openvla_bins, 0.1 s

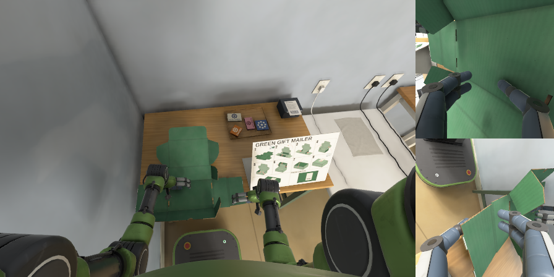R 155 314 964, -64 40 65, -77 -32 -56, 46, tips 0 -32 146, 12 31 147, -12 31 147. L -124 249 999, 63 34 70, -77 39 50, 45, tips 0 32 145, 12 -31 147, -12 -31 147. Base. Camera 1023, 0 -51 -86

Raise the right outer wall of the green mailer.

122 117 119 128 127 125 93 128 128 128 128 128 128 128 128 128 128 128 128 128 128 128 115 128 128 128 128 128 128 128 128 128 128 128 128
